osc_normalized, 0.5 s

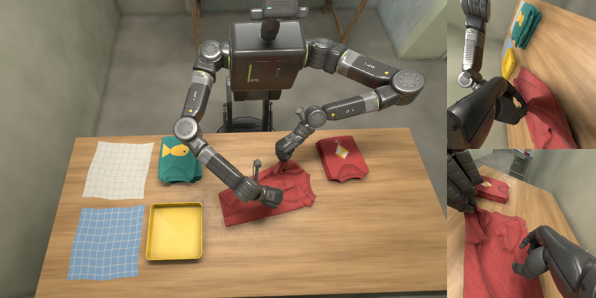R 533 9 81, -23 9 -97, 29 96 2, 21, tips 15 22 124, 15 72 126, 6 43 74, -10 40 66, -21 39 59. L 405 70 135, 48 7 -87, -15 99 -1, 0, tips 16 -39 123, 17 -54 124, 7 -45 63, -10 -43 56, -22 -42 51. Base. Camera 782 -191 1074, -42 1 -91, 3 100 -1

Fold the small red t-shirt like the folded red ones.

[0.012, -0.506, -0.001, 0.035, 0.072, -0.466, 0.56, 0.000, 0.000, 0.000, 0.000, 0.000, 0.000, 0.000, 0.000, 0.000, 0.000, 0.000, 0.000, 0.000, 0.000, 0.000, 0.301, 0.083, -0.122, -0.029, 0.198, 0.056, 1.00, 0.000, 0.000, 0.000, 0.000, 0.000, 0.000, 0.000, 0.000, 0.000, 0.000, 0.000, 0.000, 0.000, 0.000, 0.000, 0.000, 0.000, 0.000]
